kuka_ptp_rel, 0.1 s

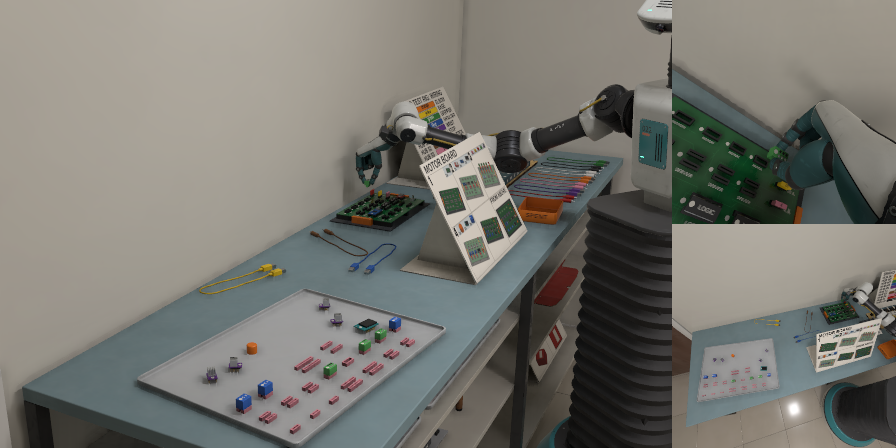R joints 36 53 69 24 -76 35, 492 -688 87, 1 -1 -100, 60 -80 1, 2, tips 16 35 124, 17 58 125, 7 45 62, -10 43 55, -22 42 50. Torso joints 280. Base. Camera 1550 1389 722, -40 -86 -31, -91 42 0

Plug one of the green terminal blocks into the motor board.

PTP_REL {A1 -0.03, A2 -0.15, A3 -0.36, A4 -0.11, A5 0.37, A6 -0.09}
GRIP(0.0)
